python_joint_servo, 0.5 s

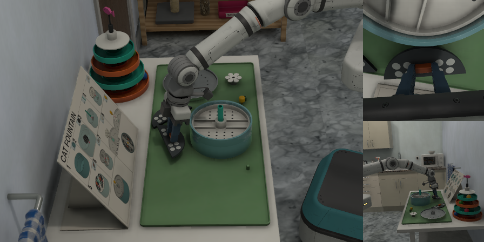R joints -50 73 42 -2 53 8, 570 604 58, 15 14 -98, -68 73 0, 26. Torso joints 545. Camera -81 1809 1241, 35 -69 -64, -91 -42 -5
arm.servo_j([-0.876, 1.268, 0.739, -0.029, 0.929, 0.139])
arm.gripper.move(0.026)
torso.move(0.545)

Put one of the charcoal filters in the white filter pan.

arm.servo_j([-0.902, 1.185, 0.772, -0.119, 1.004, 0.579])
arm.gripper.move(0.000)
